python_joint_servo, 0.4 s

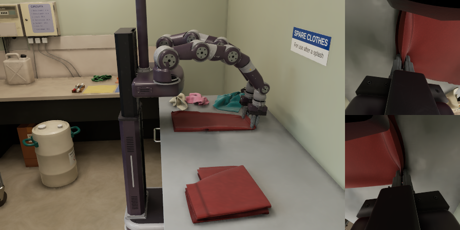R joints -14 81 7 52 3 46 -80, 536 -63 818, -11 1 -99, 99 3 -11, 8. L joints -13 78 12 52 3 47 -76, 521 72 818, -16 0 -99, -99 -4 16, 12. Torso joints 810. Base. Camera 71 -1607 1534, 1 92 -38, 100 -2 -2
right.servo_j([-0.243, 1.420, 0.121, 0.909, 0.046, 0.801, -1.393])
right.gripper.move(0.008)
left.servo_j([-0.233, 1.359, 0.217, 0.902, 0.050, 0.815, -1.331])
left.gripper.move(0.012)
torso.move(0.810)
base.move(0.000, 0.000, 0.000)

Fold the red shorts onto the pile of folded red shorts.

right.servo_j([-0.248, 1.306, 0.177, 1.027, 0.038, 0.703, -1.383])
right.gripper.move(0.005)
left.servo_j([-0.242, 1.248, 0.275, 1.008, 0.033, 0.724, -1.315])
left.gripper.move(0.002)
